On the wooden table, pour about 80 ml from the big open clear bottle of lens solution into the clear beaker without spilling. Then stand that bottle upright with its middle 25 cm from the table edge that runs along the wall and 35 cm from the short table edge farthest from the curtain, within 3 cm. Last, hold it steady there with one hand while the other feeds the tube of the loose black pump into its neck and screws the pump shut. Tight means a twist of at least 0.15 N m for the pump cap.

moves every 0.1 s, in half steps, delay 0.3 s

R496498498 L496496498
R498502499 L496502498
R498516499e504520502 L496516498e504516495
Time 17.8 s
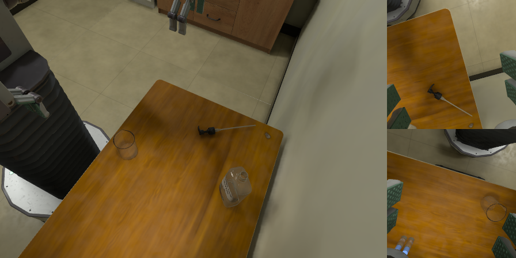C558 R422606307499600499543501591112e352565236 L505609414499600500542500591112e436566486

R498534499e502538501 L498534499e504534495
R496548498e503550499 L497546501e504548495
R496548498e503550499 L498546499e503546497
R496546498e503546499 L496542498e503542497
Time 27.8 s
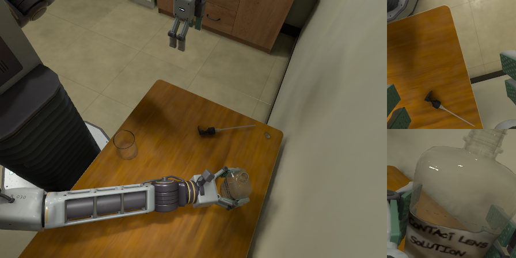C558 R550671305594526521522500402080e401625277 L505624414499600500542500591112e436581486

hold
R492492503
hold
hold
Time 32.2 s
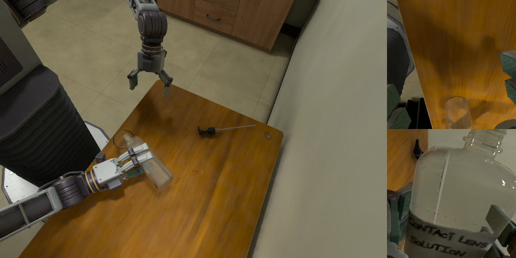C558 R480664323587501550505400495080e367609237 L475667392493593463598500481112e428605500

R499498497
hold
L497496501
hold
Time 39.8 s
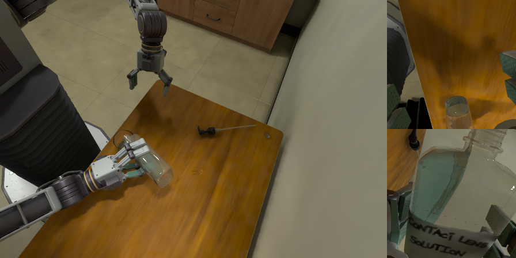C558 R480660323587496550489401511080e365611236 L474666392493593463598500482112e428604500

R499506497509500510500
R498504499506500507500
R498498499
hold
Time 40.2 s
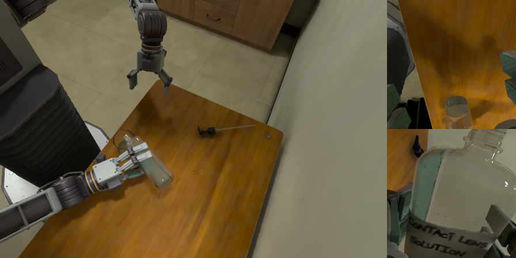C558 R480664323587501550502400498080e365612236 L474666392493593463598500482112e428604500

hold
hold
hold
hold
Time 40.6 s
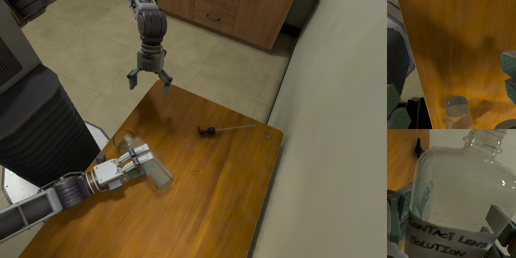C558 R480664322587502550505400496080e365612236 L474666392493593463598500482112e428604500

hold
hold
hold
R498496499504500502500 L501496498500498500460
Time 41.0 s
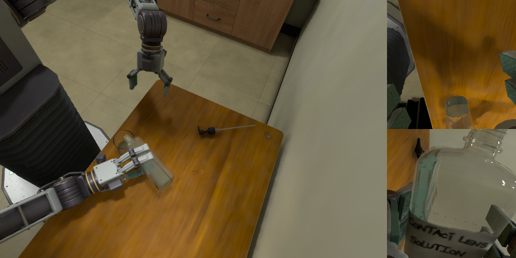C558 R480664322587502550505400496080e365612236 L474666392493593463598500482112e428604500

R498496499507500505500 L506496496500494500460
R496496498511500509500 L512496492498486499460
R496494498515498515500 L518498488499478497460
R496492498520498519500 L523496486499470497469
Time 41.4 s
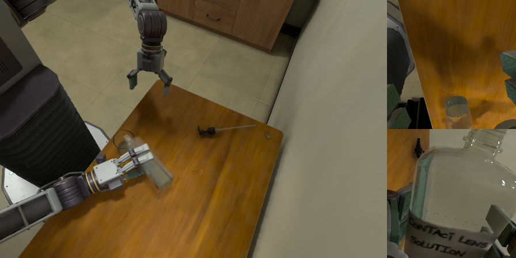C558 R480664323587502550506400495080e365612236 L474666392493593463598500482112e428604500

R498492499525500524500 L529496484500466500500
R502492501527500524500e498498499 L532496481498462499500
R507492499527500524500e502494501 L534496482498462499500
R520490498527502524500e510500507 L534496482499462497500
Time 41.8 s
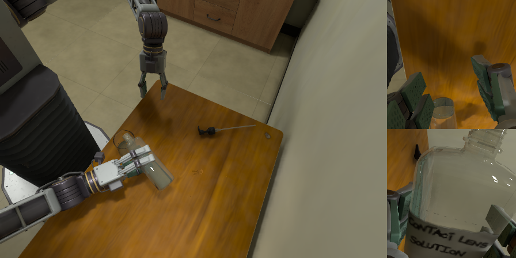C558 R480664322586506551516403484080e363612235 L479667390499593462600499496056e429604498

R531490498528504525500 L534498482499462497500e522490479
R538488499528506525500 L532496481498462499500e522494479
R538492497528506525500 L531498483498462499500
R540484498527506524500 L534492482499462497500
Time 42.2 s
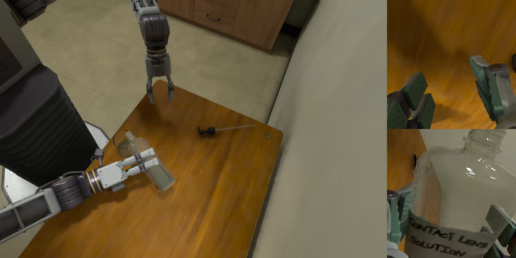C558 R482663322585512552533412466080e363611235 L486667386510592463597499523056e433601495

R538488497527506524500 L532496481499462497500
R540488498527506524500 L532498481498462499500
R540490498528506525500 L532500481498462499500
R540492498529504523500 L533500484498462499500
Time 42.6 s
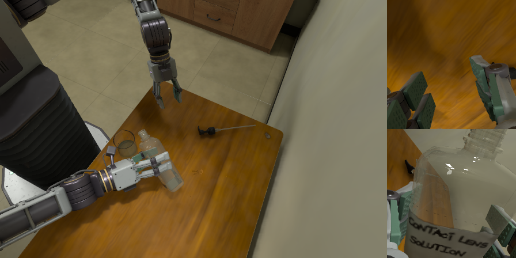C558 R491662322584517552547429448080e367613237 L493667382520592467587499549056e437599491

R543492496527506523500 L533500484499462497500
R545498495527506523500 L533502484501462498500e530478454
R547498496527506523500 L532504481498462499500
R550504495529506523500 L532506481498462499500
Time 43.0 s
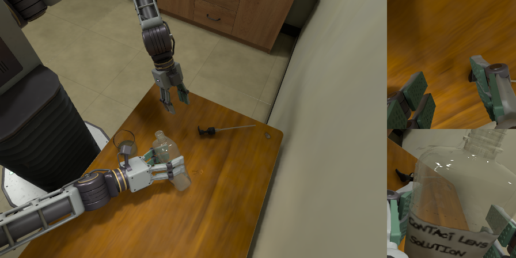C558 R499660322583522552555447435080e371616240 L500667379528592472573499568056e442596484

R552504496530506521500 L531508483498462499500
R549506497528506521500 L531506483499462497500
R543508496525506517500 L531508483499462497500
R529518497519504512500 L530506480499462497500e528490440
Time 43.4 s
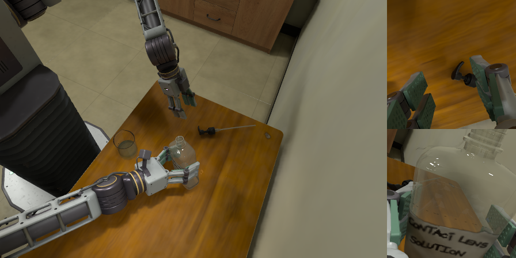C558 R511661321580525554559475423080e377622245 L508669375536591481549499587056e448593476

R516530498510504507500 L531506483498462499500e526490439
R507532499505502504500 L531506483500462500500
R500528500 L531508483500462500500
R498522499 L531508483499464497500
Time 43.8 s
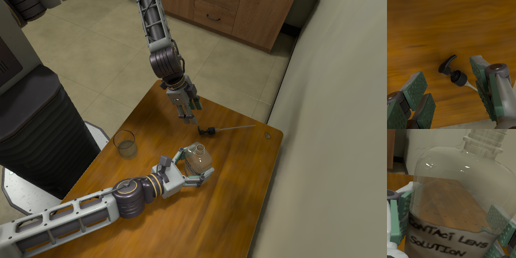C558 R520663321579526556559496419080e382630252 L515671372540591490526499597056e453591466

R496516500 L529508484499464497500
L526504485499468497500
R496508500 L523504488498474499500
L515502491498482499500
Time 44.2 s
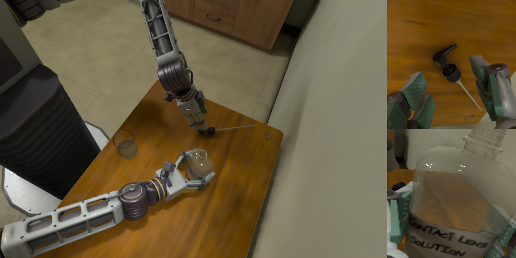C558 R522671320579526556558500419080e383636255 L523674368542591502496499600056e458591454

L508500497500490500500
L503498499
hold
hold
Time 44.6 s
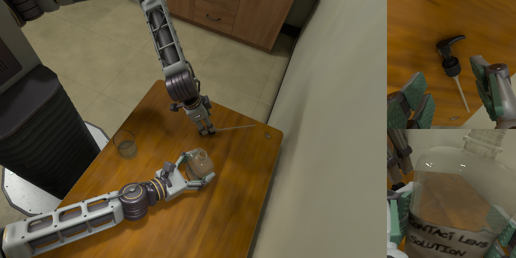C558 R522671320579525556558500418080e383636255 L528675366541591509478500597056e460592446

L498496499
L500498500
L504506502e502502490
L511516505e504506486
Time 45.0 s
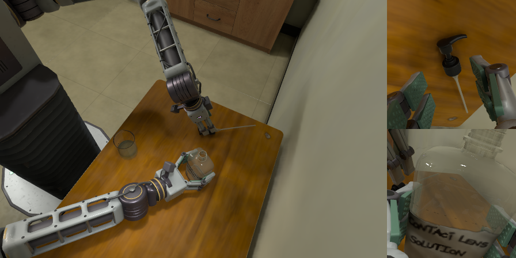C558 R522671320579525556558500418080e383637255 L528675366541591510475500597056e460592445

L521532507500502500500e504514484
L529544508500504500500e507526483
L527548509
L521542507
